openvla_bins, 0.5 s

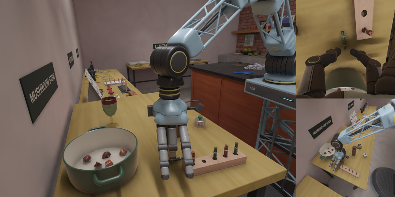R 69 163 550, 4 95 29, 4 29 -96, 24, tips 0 -25 176, 30 125 156, 0 23 178, -30 125 157. Camera 384, -5 -95 -32

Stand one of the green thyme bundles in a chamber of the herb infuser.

130 143 136 128 128 128 41 128 128 128 128 128 128 128 128 128 128 128 128
